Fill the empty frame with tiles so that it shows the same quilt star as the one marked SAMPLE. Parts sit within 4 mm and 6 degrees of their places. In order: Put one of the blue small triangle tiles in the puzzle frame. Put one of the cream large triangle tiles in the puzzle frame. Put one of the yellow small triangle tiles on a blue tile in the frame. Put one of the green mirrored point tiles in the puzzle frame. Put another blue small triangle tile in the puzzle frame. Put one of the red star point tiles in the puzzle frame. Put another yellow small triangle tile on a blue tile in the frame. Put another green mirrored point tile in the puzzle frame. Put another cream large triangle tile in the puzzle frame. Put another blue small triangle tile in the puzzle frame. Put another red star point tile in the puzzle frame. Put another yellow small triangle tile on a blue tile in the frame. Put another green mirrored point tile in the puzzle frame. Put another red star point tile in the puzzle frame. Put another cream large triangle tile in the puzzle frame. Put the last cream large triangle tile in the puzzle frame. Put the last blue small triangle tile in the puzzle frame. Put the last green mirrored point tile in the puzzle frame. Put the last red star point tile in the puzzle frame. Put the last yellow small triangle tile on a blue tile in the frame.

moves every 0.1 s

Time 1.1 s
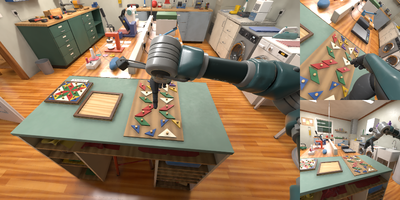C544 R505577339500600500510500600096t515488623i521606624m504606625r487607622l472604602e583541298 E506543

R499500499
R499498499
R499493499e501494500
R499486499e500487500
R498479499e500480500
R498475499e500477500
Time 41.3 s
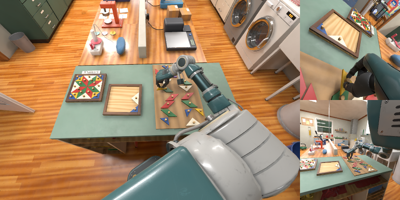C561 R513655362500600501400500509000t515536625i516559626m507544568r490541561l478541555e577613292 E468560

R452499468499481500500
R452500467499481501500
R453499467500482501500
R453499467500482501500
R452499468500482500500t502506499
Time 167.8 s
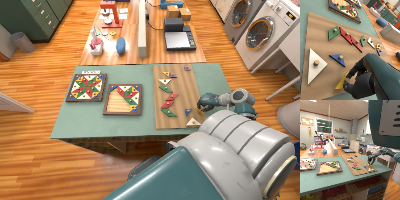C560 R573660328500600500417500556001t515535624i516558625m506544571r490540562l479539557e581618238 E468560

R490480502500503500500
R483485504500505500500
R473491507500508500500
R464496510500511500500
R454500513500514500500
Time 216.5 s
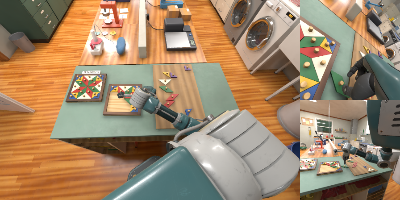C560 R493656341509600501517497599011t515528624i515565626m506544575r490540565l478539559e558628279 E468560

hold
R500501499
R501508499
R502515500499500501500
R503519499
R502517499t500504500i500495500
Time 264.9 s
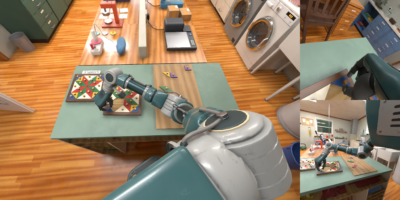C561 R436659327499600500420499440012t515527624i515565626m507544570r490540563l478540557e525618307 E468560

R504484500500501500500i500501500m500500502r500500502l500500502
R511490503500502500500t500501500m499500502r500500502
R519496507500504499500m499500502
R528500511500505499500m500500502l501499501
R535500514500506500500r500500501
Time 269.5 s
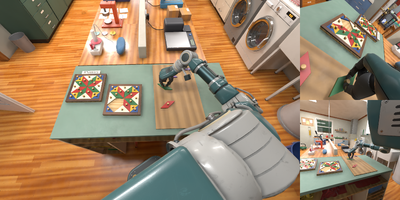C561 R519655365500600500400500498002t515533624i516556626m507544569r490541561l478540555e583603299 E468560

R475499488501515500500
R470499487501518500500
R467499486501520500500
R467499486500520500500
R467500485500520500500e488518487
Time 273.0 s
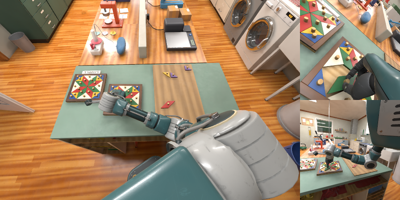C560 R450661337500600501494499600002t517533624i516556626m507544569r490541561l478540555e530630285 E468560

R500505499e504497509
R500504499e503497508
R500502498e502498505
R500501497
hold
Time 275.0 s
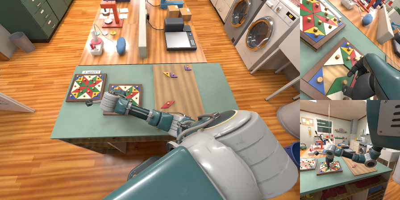C560 R450659337500600501490499599012t515527624i515565625m507544572r490541563l478540558e532629289 E468560

R504484499500499499500m500500503r500500502
R512490499r500500502
R520496499
R531499499r500500501
R540499499e540496498
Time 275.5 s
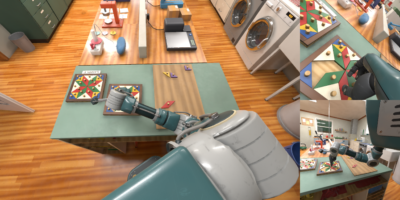C560 R460656337501600501489500599012t515528624i515566625m507544574r490541565l479539559e539628289 E468560

R548500499500499500500i500499500e550493497
R554500500e556489495
R557500499500499500500
R557499499
R557499499500499500500
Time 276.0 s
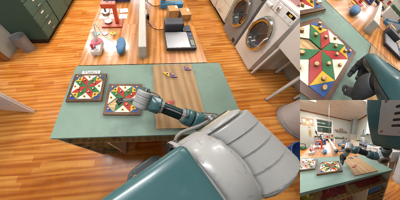C560 R487656337500600501488499599011t515528624i515565625m507544574r490541566l479539559e566623286 E468560

R557499500
R558499500
R557499500500499500500e557455492
R551499499
R545499499
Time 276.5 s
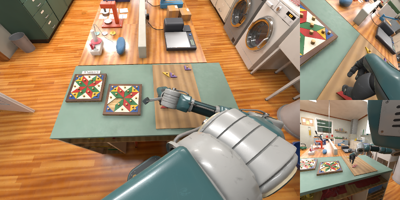C560 R514656338500600500486499599011t515528624i515565625m507544574r490541566l479539559e593604281 E468560

R534500499
R526502500500499499500
R517504500
R511504499
hold
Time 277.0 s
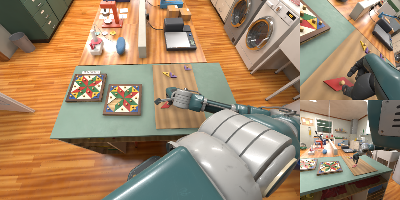C560 R525657338500600500485500599011t515528624i515565625m507544574r490541566l479539559e603592278 E468560

hold
hold
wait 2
R500506499
R499512499
R499516499
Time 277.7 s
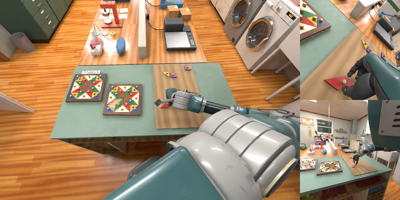C560 R525660338501600500485500599011t515528624i515565625m507544574r490541566l479539559e602594278 E468560

R499514499t500502500i500498500
R499511500t500505500i500496500
R500507499
R500503499t499504500i500496500
Rt499504500i500496500
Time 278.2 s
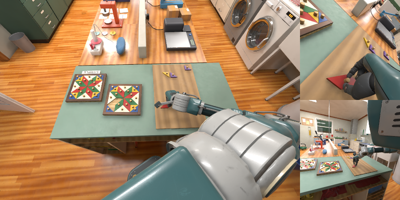C560 R525664338501600500485500599004t515533624i515561625m507544574r490541566l479539559e601596276 E468560

Rt500504500i501496500
Rt500504500i500495500
Rt500502499i500498499
R499497500t501504498i501496498m500500498r500500498l500500499
R499491500m500500497r500500497l500500497
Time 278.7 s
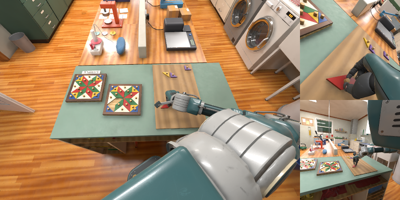C560 R525664339500600500485500599001t515535624i516558625m507544573r490541565l479539559e601596276 E468560

R498484500t501506499i501495499e505489508
R496479499m500500497r500500497
R491480499r500501498l500501498
R484484500
R475491501500501500500
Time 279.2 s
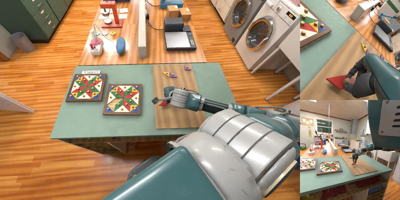C560 R521655339500600501485499599001t515536624i516559626m507544569r490541561l478540555e601594280 E468560

R466496502
R458499502
R451500502
R446500502500501500500
R444500502
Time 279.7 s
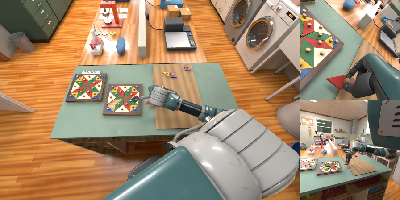C560 R498654340501600500487500599001t515536624i516559626m507544569r490541561l478540555e582613285 E468560

R445500502e448527515
R446500502500500501500
R446500502500501501500
R446500501
R445499501
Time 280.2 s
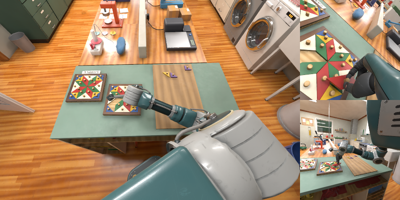C561 R471655341500600500488500599001t515536624i516559626m507544569r490541561l478540555e555625290 E468560

R446499502
R448500502500501500500
R454500502e456499509
R461500501
R471501501
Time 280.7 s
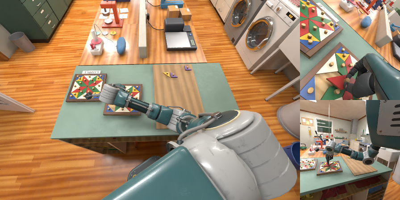C561 R449655342501600500489501599001t515536624i516559626m507544569r490541561l478540555e532626294 E468560

R479504499
R487508499
R493510499
R498511499
R500508498
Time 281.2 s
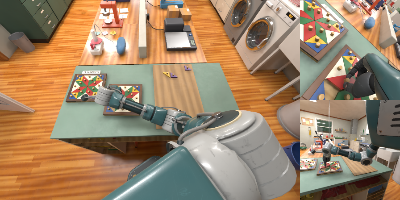C561 R444659342500600500489500599001t515536624i516559626m507544569r490541561l478540555e526626294 E468560

R500504499
hold
hold
hold
R501499498502500499500
R501500497
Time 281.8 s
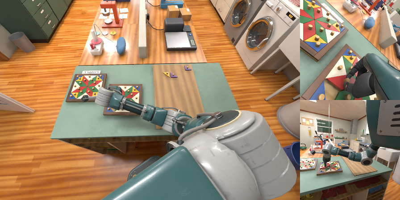C561 R444660342501600501489499599001t515536624i516559626m507544569r490541561l478540555e526626293 E468560

R501502497502501499500
R500504498
R500505498
R499504499
R499503499
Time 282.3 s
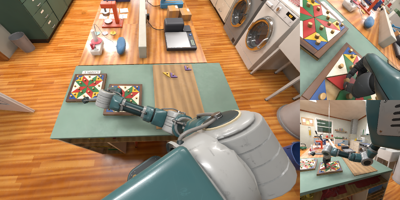C560 R444662342501600502490498599001t515536624i516559626m507544569r490541561l478540555e526627292 E468560

R499501500
hold
R499500499
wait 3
R500500499t500502499i500497499
R500501499500499500500t501500500i500499500
Rt500499500i500501500
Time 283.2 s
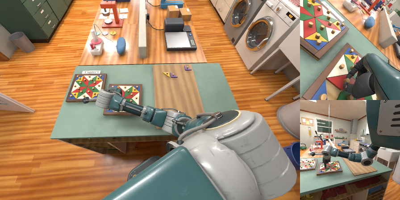C560 R444663343501600502489498599002t515535625i516559626m507544569r490541561l478540555e526627292 E468560

Rt500499500i500502500
R500499499t500498500i500503500
R500497499t500497500i500503500
R500491499t500494500i499505500m500500502r500500502l500500502
R500485499m500499503r500499503l501499503
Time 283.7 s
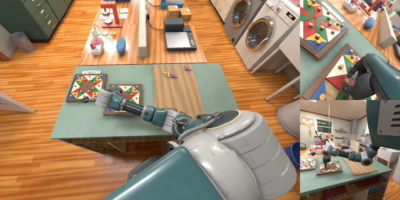C561 R444661343501600502489498599009t515530625i516564626m507544570r490541562l478540556e526627293 E468560

R501483500t500497500m500499503
R504484502m499500502r500499503l501499502
R510490507500499500500m499500502l500500502
R517495511500498500500e517496509
R526499516500497500500l500500501e526496510
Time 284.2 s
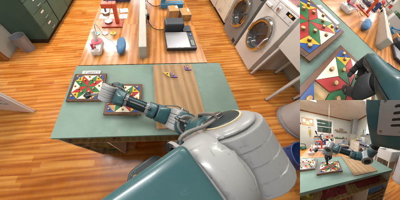C560 R449656346501600502487498599011t515528625i515565626m506543574r490540566l479539559e530626295 E468560

R534499522500496500500e533494510
R542500527499496500500e539492510
R546500530499495500500e543489510
R549499532500495500500e545487510
R549499532500495500500e544484509
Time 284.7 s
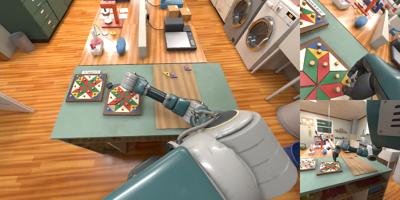C561 R470656361501600501479499598011t515528625i515565626m506543574r490540566l479539560e548621300 E468560

R549499532500495500500
R549499533500495500500
R549499532500495500500
R549499532500495501500
R550499532500495501500
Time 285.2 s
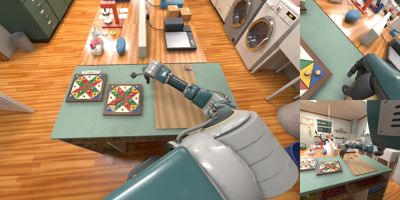C561 R495656378500600501470499596011t515528625i515565626m506543574r490540566l479539560e567612303 E468560

R550499533500495500500
R549499532500495500500
R548499531500495500500
R545498529500495500500
R539499525500496500500
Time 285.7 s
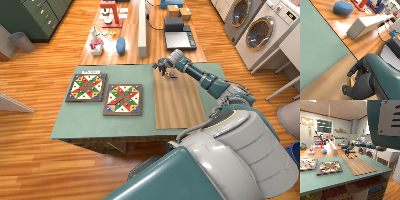C561 R518656394500600500462500592011t515528625i515565626m506543574r490540566l479539560e579600306 E468560

R530500519500497500500
R523501514500498500500
R515501509500498500500
R509502505
hold
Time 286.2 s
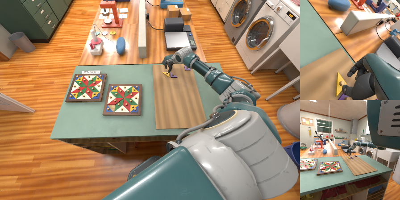C561 R527657401500600500459500591011t515528625i515565626m506543574r490540566l479539560e580597308 E468560

hold
hold
hold
R500505498
R500511497
R500515497
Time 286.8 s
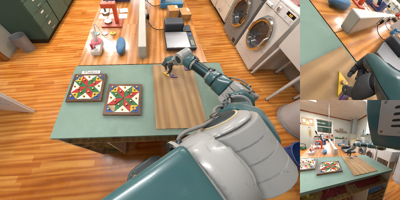C561 R527660401500600500459500591011t515528625i515565626m506543574r490540566l479539560e579598308 E468560

R500514498t500504500i500496500
R499511498t500506500i501494500
R500507498t500506500i501494500
Rt500505500i501493500
Rt500505500i500494500
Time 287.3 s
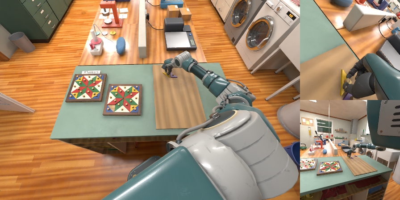C561 R527664400500600500459500591002t515534625i516559626m506543574r490540566l479539560e578600307 E468560

Rt500502499i500498499
Rt500505498i500495498m500500499r500500499l500500499
Ri501495498m500500497r500500498l500500497
R499496499t500506498i501494498r500500497
R499490499m500500497r500500497
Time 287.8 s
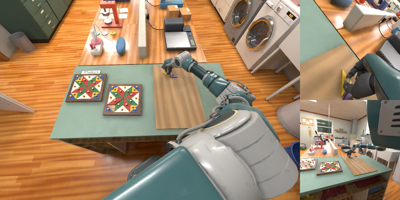C561 R527663400500600500459500591001t515535624i516558626m506543571r490540563l479539557e578600307 E468560

R498483498m500500497l500501498
R497479496
R493481493t501505499r500501499
R487485489
R479490483e502499499
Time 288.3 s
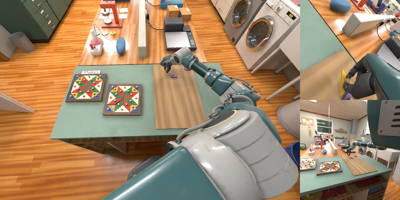C561 R523655398500600500459500591001t515534624i516557626m506544569r490541561l478540555e580597307 E468560

R471495478
R464498472
R457500467
R454499464500501500500
R453500463
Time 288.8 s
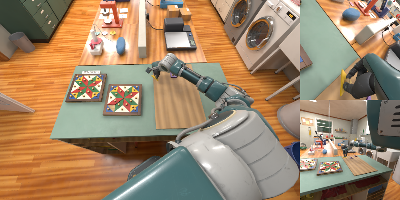C561 R504655383500600500460500592001t515535624i516557626m506544569r490541561l478540555e578602305 E468560

R453500463
R453500463
R453499464
R453499464500501500500
R453500464
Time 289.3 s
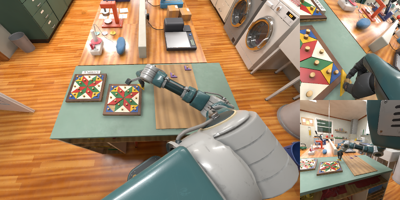C561 R481655365500600500461500592001t515535624i516557626m506544569r490541561l478540555e566613302 E468560

R453500463
R454500463e468516495
R454499463e466515495
R454499464500501500500e463514494
R453499464e460514492
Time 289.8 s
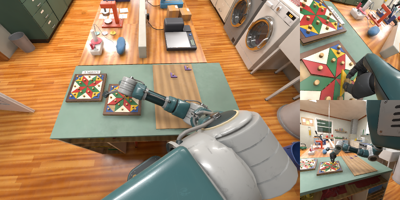C561 R459655347500600500462500592001t515535624i516557626m506544569r490541561l478540555e549622299 E468560

R455500465e462511491
R460500468
R467501474
R475502480
R482504485
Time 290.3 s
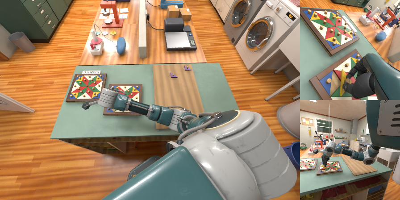C560 R442655334500600500462500592001t515535624i516557625m506544569r490541561l478540555e533626295 E468560

R489508490
R494510494
R498511497
R499508498
hold
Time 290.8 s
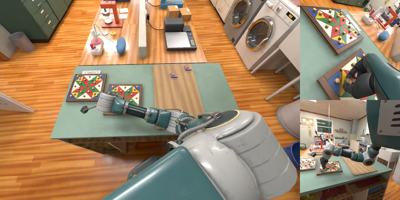C560 R440660332500600500462500592001t515535624i516557625m506544569r490541561l478540555e531627293 E468560

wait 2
R500500499
R500501500
R500503500
R500504499
R499505498
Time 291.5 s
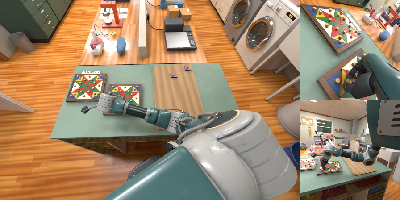C560 R440661333500600500462500592001t515535624i516557625m506544569r490541561l478540555e531627292 E468560

R499504498
R499503498
hold
hold
R500500499
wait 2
R500501499t500503499i500498499
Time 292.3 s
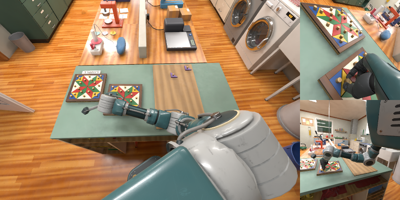C560 R440663332500600500462500592001t515535624i516557625m506544569r490541561l478540555e531627292 E468560

R500502499500499500500t501500500i500499500
Rt500499500i500501500
Rt500498500i500502500
R499499498t500498500i500503500
R499497498t500497500i500503500
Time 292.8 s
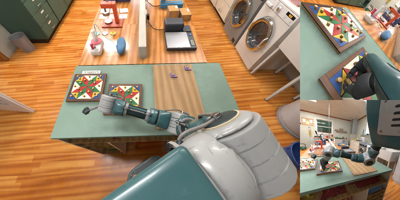C560 R440663332500600500461500592004t515532625i516559625m506544569r490541561l478540555e531627292 E468560

R499491498t500496500i499507500m500500502r500500502l500500501
R500484499l500499502
R500474499i499504500m500499503l501499503e498496509
R500469499t500498500m500500502r500500502e497495511
R501476500t500493500i500506500m500500502
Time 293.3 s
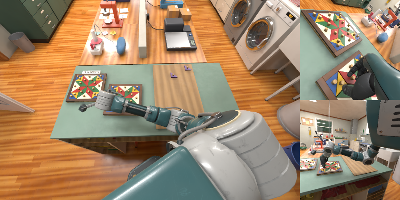C560 R440654332500600500461500592011t515529624i515565625m506543572r490541564l479539558e530626295 E468560

R504489500t500488500i500512500m500500502r500500502l500500501
R511496501t500485500i500515500m500500502l500500501
R519495503
R529493505
R537491507
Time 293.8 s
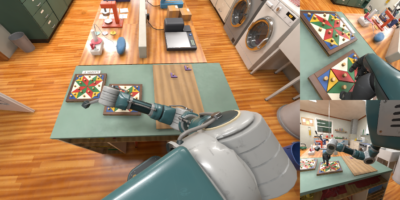C560 R447650334500600500461500592034t515513625i515581625m506543574r491541565l479539559e536625296 E468560

R546489508
R551488510
R554488510e553485503
R554487510
R554487510
